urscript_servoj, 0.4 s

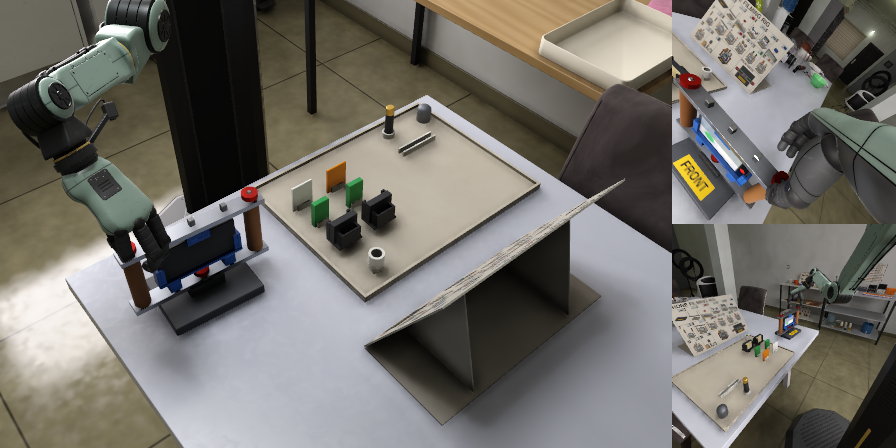R joints 13 27 79 31 -87 -57, 691 -18 956, -1 -1 -100, 66 75 -1, 55, tips 18 16 149, 31 91 150, 8 90 150, -13 48 80. Torso joints 760. Base. Camera 1455 266 1778, -70 3 -71, 4 100 1
servoj([0.2191, 0.4764, 1.3706, 0.5486, -1.5140, -1.0027])
rq_move(132)
set_thumb([0.018, 0.016, 0.149])
set_index([0.031, 0.091, 0.150])
set_middle([0.008, 0.090, 0.150])
set_ring([-0.013, 0.048, 0.080])
set_torso([0.760])
set_base([0.000, 0.000, 0.0000])

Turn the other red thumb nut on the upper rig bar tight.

servoj([0.1822, 0.5133, 1.3056, 0.5408, -1.4698, -0.9870])
rq_move(152)
set_thumb([0.020, 0.024, 0.148])
set_middle([0.008, 0.091, 0.150])
set_ring([-0.013, 0.048, 0.079])
set_base([0.000, 0.000, 0.0001])
